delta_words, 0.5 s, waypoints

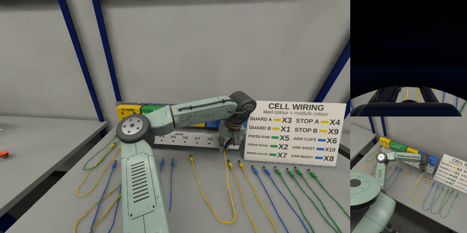R 234 388 432, 2 98 21, 100 0 -9, 14. Base. Camera 481, 0 46 89, 100 0 0

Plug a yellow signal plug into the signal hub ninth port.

R right 1 down 1 away 10 tipaway 1 close 14 B500500500
